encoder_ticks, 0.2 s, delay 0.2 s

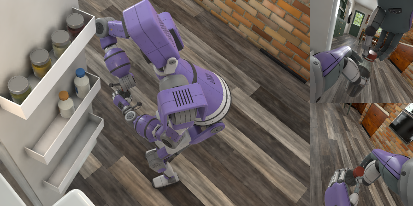R joints 96 46 -132 132 -130 97 29, 205 -266 664, -1 0 -100, -26 -97 1, 31, tips 15 24 124, 21 72 125, 4 69 124, -12 66 122. L joints 26 -4 -52 66 95 -25 -49, 207 -266 595, -41 -76 -50, -82 55 -17, 59, tips 15 -9 125, 21 -82 125, 3 -83 125, -13 -78 122. Torso joints 359. Camera 446 833 2307, -19 -50 -85, -97 24 8
3136,2574,547,3545,567,3153,2379,31,15,24,124,21,72,125,4,69,124,-12,66,122,2339,2007,1462,2796,3125,1767,1492,59,15,-9,125,21,-82,125,3,-83,125,-13,-78,122,359

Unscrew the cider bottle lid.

3135,2581,558,3541,582,3145,2386,35,14,22,124,21,74,125,4,72,124,-12,69,122,2338,2006,1462,2797,3126,1766,1489,43,18,-43,118,21,-64,123,5,-73,123,-13,-73,121,359
